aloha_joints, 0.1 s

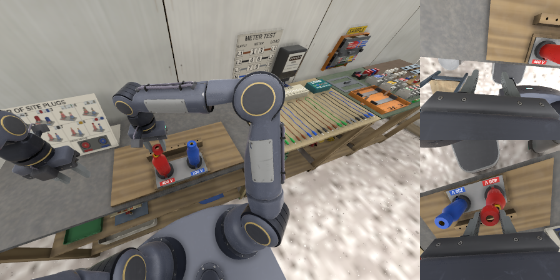R joints -28 38 25 82 -28 81 -111, 406 61 231, -1 -1 -100, 17 98 -1, 39. L joints 1 0 -3 102 -20 77 0, 367 318 248, 0 -1 -100, 1 -100 1, 48. Torso joints 530. Base. Camera 43 -24 677, 58 -21 -78, -34 -94 0
[0.023, -0.003, -0.054, 1.773, -0.353, 1.352, 0.004, 0.44, -0.481, 0.665, 0.434, 1.423, -0.490, 1.419, -1.944, 0.36, 0.530, 0.000, 0.000, 0.000]

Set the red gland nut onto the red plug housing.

[0.023, -0.003, -0.054, 1.773, -0.352, 1.353, 0.003, 0.44, -0.498, 0.704, 0.443, 1.408, -0.512, 1.396, -1.974, 0.27, 0.530, 0.000, 0.000, 0.000]
